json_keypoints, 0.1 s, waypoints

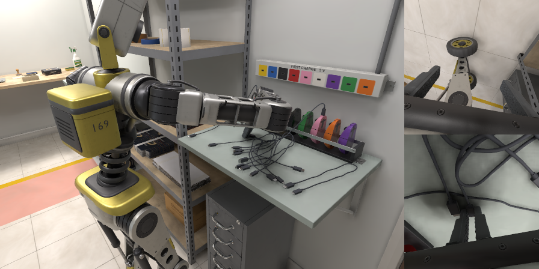R 529 -179 937, 3 37 -93, -100 9 0, 12. L 145 336 523, -23 -31 -92, 96 -24 -16, 110. Base. Camera -333 -665 1408, 68 59 -43, 64 -77 -3
{"right": {"points": [525.3, -222.8, 1049.1, 544.7, -180.4, 937.4, 513.0, -177.5, 937.6]}, "left": {"points": [172.0, 373.2, 633.7, 206.9, 320.2, 512.9, 82.4, 351.3, 533.2]}, "base": [0.0, 0.0, 0.000]}

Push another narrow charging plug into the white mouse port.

{"right": {"points": [523.8, -222.4, 1055.6, 537.2, -179.5, 943.9, 517.3, -177.7, 944.0]}, "left": {"points": [172.6, 373.6, 633.5, 206.8, 319.8, 512.8, 82.5, 351.8, 533.2]}, "base": [-0.5, 0.0, 0.000]}
